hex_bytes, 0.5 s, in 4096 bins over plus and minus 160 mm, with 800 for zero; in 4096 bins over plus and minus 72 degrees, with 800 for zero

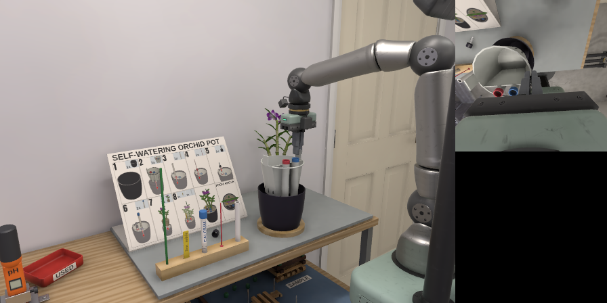R 220 298 1128, 0 100 0, 85 1 53, 2. Base. Camera 562, 0 25 97, 100 2 0

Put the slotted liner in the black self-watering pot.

80F806C14800800800F8D800800800
